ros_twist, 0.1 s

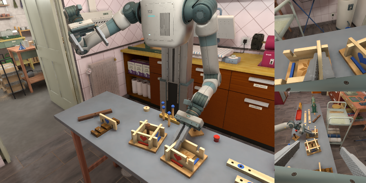R 499 -159 1302, 17 77 -62, 95 -30 -11, 128. L 505 300 880, 80 -12 -58, -14 -99 0, 11. Base. Camera 1122 599 1491, -70 -57 -43, -60 80 -7

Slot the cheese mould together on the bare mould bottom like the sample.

right_twist: {linear: {x: 0.000, y: 0.000, z: 0.000}, angular: {x: 0.00, y: 0.00, z: 0.00}}
right_gripper: {position: 0.128}
left_twist: {linear: {x: -0.007, y: -0.006, z: -0.012}, angular: {x: 0.00, y: 0.00, z: 0.00}}
left_gripper: {position: 0.000}
cmd_vel: {linear: {x: 0.000, y: 0.000}, angular: {z: 0.00}}
